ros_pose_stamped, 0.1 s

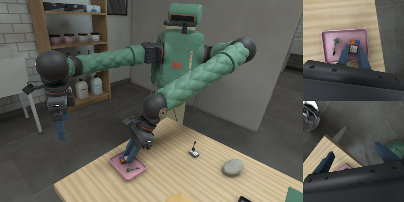R 868 -567 129, 0 0 -100, -97 -24 0, 110. L 901 -347 22, 17 -42 -89, -93 -38 0, 24. Camera 1410 -323 499, -89 8 -44, 6 100 6
right_pose: {position: {x: 0.8677, y: -0.5668, z: 0.1287}, orientation: {x: -0.787, y: 0.617, z: 0.001, w: 0.000}}
right_gripper: {position: 0.1100}
left_pose: {position: {x: 0.9012, y: -0.3473, z: 0.0215}, orientation: {x: 0.806, y: -0.542, z: 0.196, w: 0.131}}
left_gripper: {position: 0.0237}

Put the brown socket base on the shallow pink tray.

right_pose: {position: {x: 0.8678, y: -0.5667, z: 0.1285}, orientation: {x: -0.787, y: 0.617, z: 0.001, w: 0.001}}
left_pose: {position: {x: 0.9007, y: -0.3469, z: 0.0214}, orientation: {x: 0.806, y: -0.542, z: 0.196, w: 0.132}}
left_gripper: {position: 0.0357}
